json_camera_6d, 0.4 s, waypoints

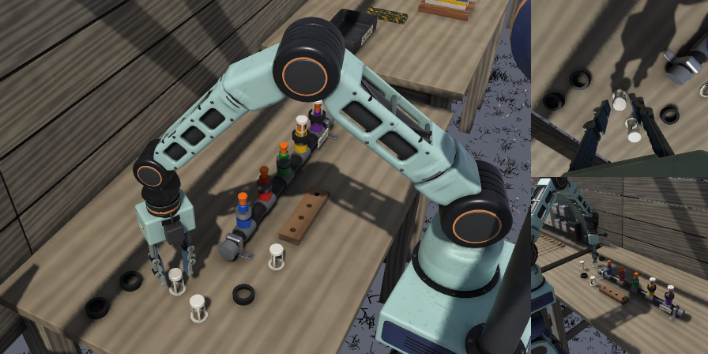R -186 190 1225, 1 76 65, 88 -32 36, 44. Base. Camera 1004, -1 -76 -65
{"arm": {"position": [-0.186, 0.190, 1.225], "rotation": [-0.483, -0.569, 0.666, 0.876, -0.320, 0.361], "gripper": 0.044}, "base": [0.000, 0.000, 0.000]}

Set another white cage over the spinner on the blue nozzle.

{"arm": {"position": [-0.186, 0.190, 1.225], "rotation": [-0.483, -0.570, 0.665, 0.876, -0.320, 0.361], "gripper": 0.026}, "base": [0.000, 0.000, 0.000]}
